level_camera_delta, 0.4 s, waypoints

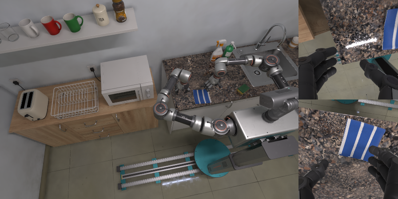R 477 1205 758, 0 100 0, -92 0 -39, 79, tips 0 -49 145, 23 48 147, 0 48 147, -23 48 146. L 214 1204 711, 0 100 1, 99 0 -15, 45, tips 0 32 145, 23 -31 146, 0 -31 146, -23 -31 146. Base. Camera 2270, -5 88 47, 100 5 0

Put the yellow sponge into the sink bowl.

R512502502500492500506t500496500i500503500m500504500r500503500 L499500500501499500501t500500500i500500500m500500500r500500500 B500500500
